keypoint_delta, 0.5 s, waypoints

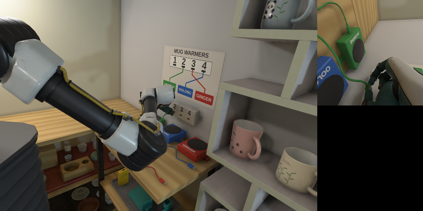R 80 352 847, 57 69 45, -62 0 79, 4, tips 18 32 107, 19 57 109, 7 46 63, -10 44 56, -22 42 51. Base. Camera 472, 3 35 94, 100 -8 0

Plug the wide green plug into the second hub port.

R507496507500503493506504487t500504496i501490494m500500500r500500499l501499501
